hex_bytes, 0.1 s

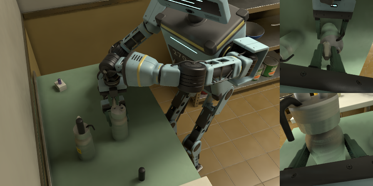R -93 991 824, 34 23 -91, -93 -1 -36, 75. L -109 864 826, 0 100 1, 98 0 18, 18. Base. Camera 1096, 0 70 72, 100 0 0

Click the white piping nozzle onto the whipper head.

8008008008008008006D07FE803825800800800EB0800800800
